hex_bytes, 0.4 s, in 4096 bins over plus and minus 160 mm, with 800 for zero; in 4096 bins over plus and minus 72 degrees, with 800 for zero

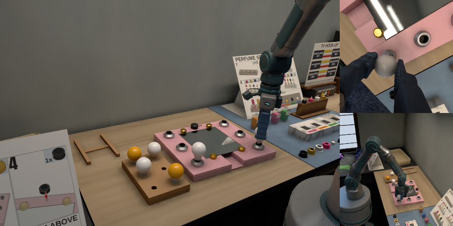R 340 429 871, -1 100 0, 33 1 94, 42. Base. Camera 514, 1 39 92, 100 -4 0

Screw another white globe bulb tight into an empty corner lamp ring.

74E7CA8077F4808C48672800800800
